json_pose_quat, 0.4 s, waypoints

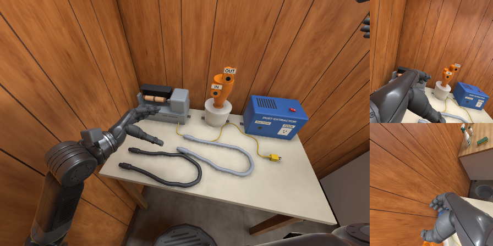R 406 -489 1415, 94 21 -27, 7 -90 -44, 60, tips 15 9 125, 21 84 126, 4 85 125, -12 85 122, -27 87 109. L 380 21 1144, 16 -86 -48, -96 -2 -28, 96, tips 15 12 123, 21 -106 124, 4 -106 125, -13 -107 122, -28 -104 102. Base. Head -9 46. Camera 70 -14 1464, 69 -11 -72, -16 -99 0
{"right": {"position": [0.406, -0.489, 1.415], "rotation": [0.203, -0.790, 0.102, -0.569], "gripper": 0.060, "thumb": [0.015, 0.009, 0.125], "index": [0.021, 0.084, 0.126], "middle": [0.004, 0.085, 0.125], "ring": [-0.012, 0.085, 0.122], "little": [-0.027, 0.087, 0.109]}, "left": {"position": [0.380, 0.021, 1.144], "rotation": [0.256, 0.564, -0.650, 0.440], "gripper": 0.096, "thumb": [0.015, 0.012, 0.123], "index": [0.021, -0.106, 0.124], "middle": [0.004, -0.106, 0.125], "ring": [-0.013, -0.107, 0.122], "little": [-0.028, -0.104, 0.102]}, "base": [0.000, 0.000, 0.000], "head": [-0.159, 0.800]}

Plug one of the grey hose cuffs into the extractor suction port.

{"right": {"position": [0.468, -0.486, 1.281], "rotation": [0.216, -0.830, 0.064, -0.510], "middle": [0.004, 0.084, 0.125], "little": [-0.028, 0.087, 0.109]}, "left": {"position": [0.380, 0.020, 1.143]}}
